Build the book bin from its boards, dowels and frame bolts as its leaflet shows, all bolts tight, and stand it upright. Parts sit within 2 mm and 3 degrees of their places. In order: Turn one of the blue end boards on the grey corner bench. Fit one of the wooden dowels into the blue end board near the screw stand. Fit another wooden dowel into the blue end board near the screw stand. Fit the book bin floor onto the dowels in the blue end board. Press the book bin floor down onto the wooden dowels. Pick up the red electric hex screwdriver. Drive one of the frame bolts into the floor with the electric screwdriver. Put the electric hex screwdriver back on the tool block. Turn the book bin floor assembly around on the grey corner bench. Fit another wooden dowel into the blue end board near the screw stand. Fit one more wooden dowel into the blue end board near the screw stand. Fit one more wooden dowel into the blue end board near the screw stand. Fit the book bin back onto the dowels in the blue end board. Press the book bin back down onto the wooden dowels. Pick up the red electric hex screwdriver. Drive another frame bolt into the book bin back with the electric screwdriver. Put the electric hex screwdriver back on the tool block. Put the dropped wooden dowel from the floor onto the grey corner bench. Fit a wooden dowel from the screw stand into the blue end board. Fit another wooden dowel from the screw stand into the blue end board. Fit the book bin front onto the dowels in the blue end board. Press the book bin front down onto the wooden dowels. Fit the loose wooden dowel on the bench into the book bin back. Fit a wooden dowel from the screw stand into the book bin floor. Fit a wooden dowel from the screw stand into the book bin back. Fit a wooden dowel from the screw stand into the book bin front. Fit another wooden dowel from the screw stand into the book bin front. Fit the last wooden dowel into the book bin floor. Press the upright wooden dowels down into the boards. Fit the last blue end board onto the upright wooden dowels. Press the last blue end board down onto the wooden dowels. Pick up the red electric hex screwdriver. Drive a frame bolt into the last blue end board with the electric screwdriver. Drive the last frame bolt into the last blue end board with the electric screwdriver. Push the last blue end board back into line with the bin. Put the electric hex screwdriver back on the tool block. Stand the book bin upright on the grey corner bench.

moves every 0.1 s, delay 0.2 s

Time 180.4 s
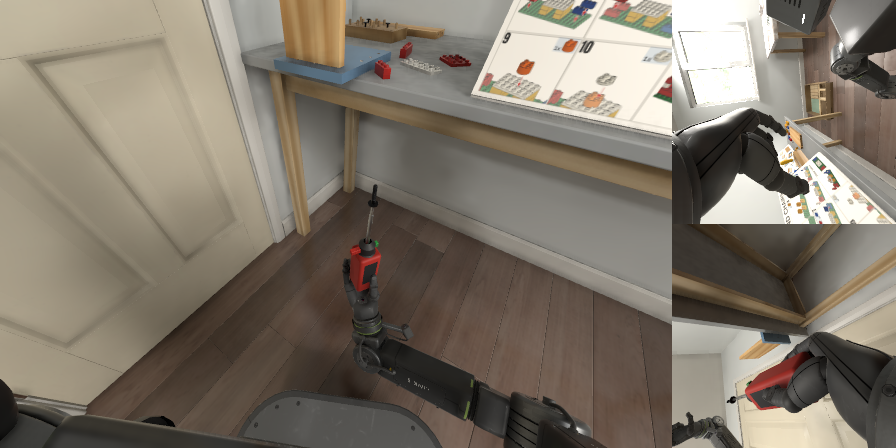C547 R516603316493400500480502598035t517517604i513565606m502563608r488560604l476572592e579622254 L526473301568564535451505587040t513499605i518423605m504471564r492472556l483471551e435485273

L498501501 B523515498
B533520497
B541525497
B547529497
R499499500 B551533496
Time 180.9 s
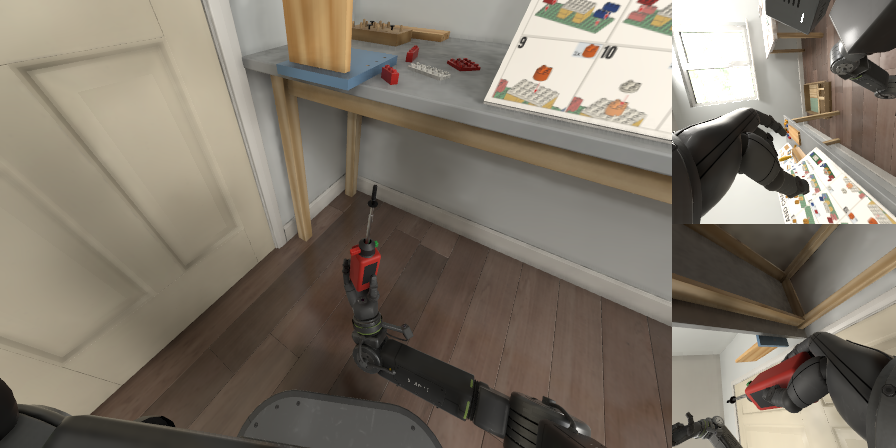C547 R516603316493400500480502598035t517517604i513565606m502563608r488560604l476572592e579622255 L526474301568564535451505587040t513499605i518423605m504471564r492472556l483471551e435485274

B554534496
B555534496
B554534496
B551532496
B546529497
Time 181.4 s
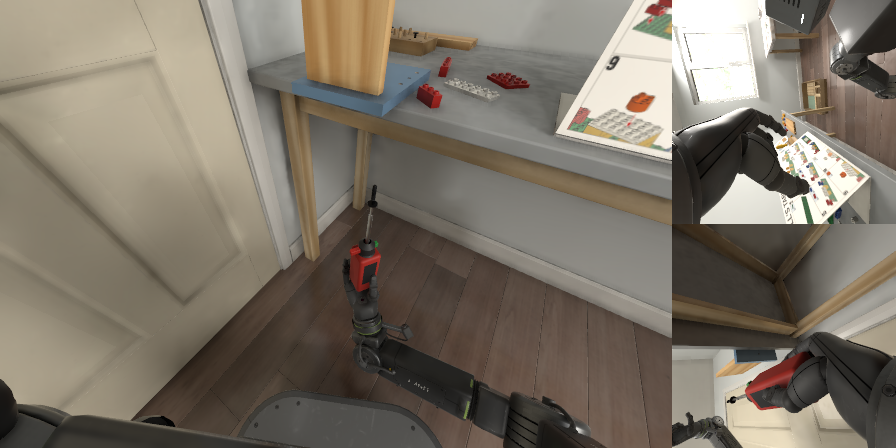C547 R516603316493400501480502598035t517517604i513565606m502563608r488560604l476572592e579622254 L526474301568564535451505587040t513499605i518423605m504471564r492472556l483471551e435485273

B539525497
B531520498
B522514498
B513508499
hold
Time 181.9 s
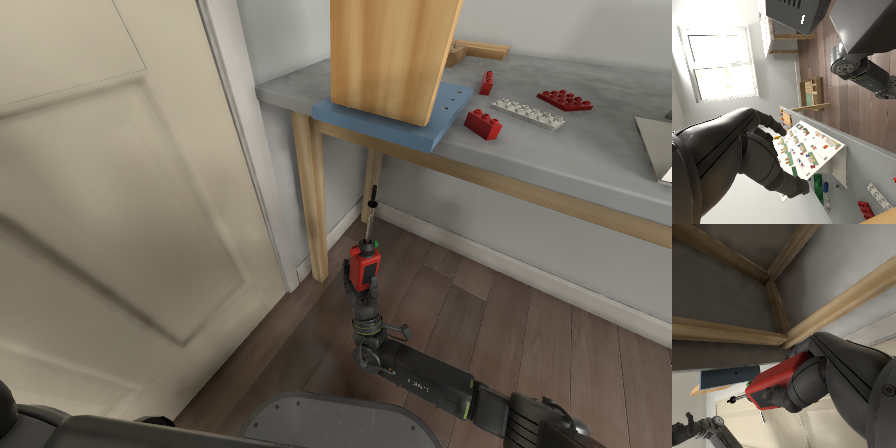C547 R516603316493400501480502598035t517517604i513565606m502563608r488560604l476572592e580622254 L526474301568564535451505587040t513499605i518423605m504471564r492472556l483471551e435485273

hold
hold
hold
hold
hold
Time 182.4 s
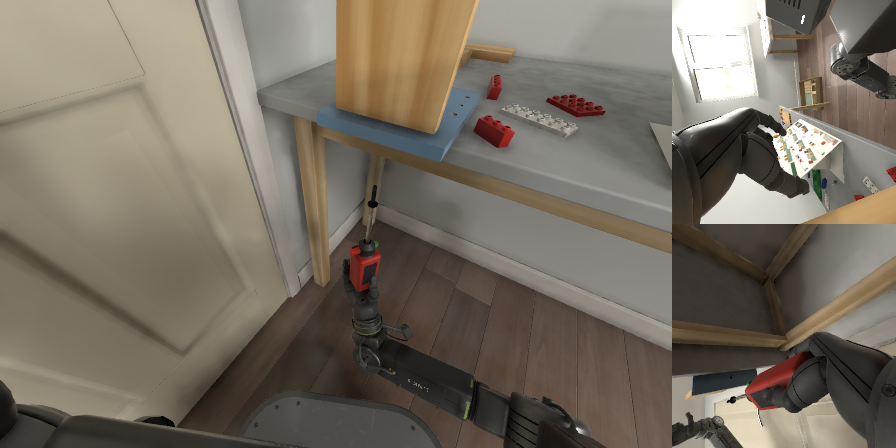C547 R516603316493400500480502598035t517517604i513565606m502563608r488560604l476572592e579622254 L526474301568564535451505587040t513499605i518423605m504471564r492472556l483471551e435485273

hold
R500497501 L493480499500498494500e496504506
R500496503e498502498 L487462501500496488500e493506509
R501495505e497502496 L483452510500492484500e493506508
R501496505e496503495 L484454521501489483500
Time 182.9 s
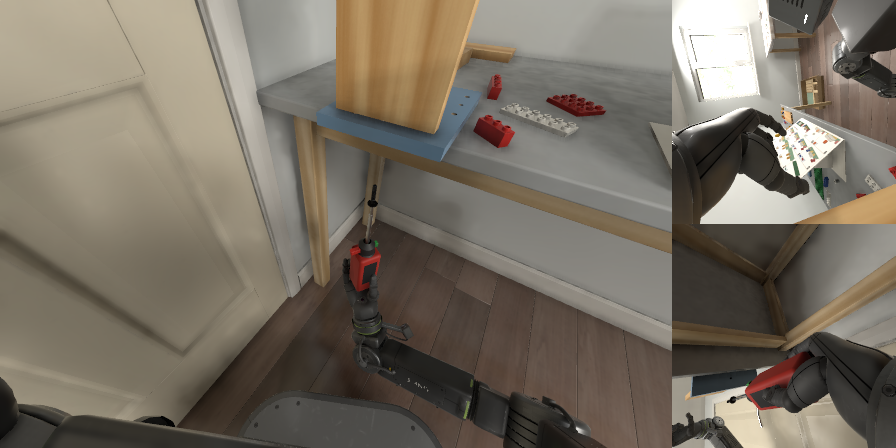C547 R516603316493400501480502598035t517517604i513565606m502563608r488560604l476572592e579622254 L525470301570562536450507586040t513499605i518423605m504471564r492472556l483471551e435485274

R501496505e496503496 L488461534502486485500
R500496505e496502497 L491469544503484486500
R501495505e496502497 L494479551504482489500
R501495505e496502497 L496486555505481491500
R501496504 L497493558506481493500
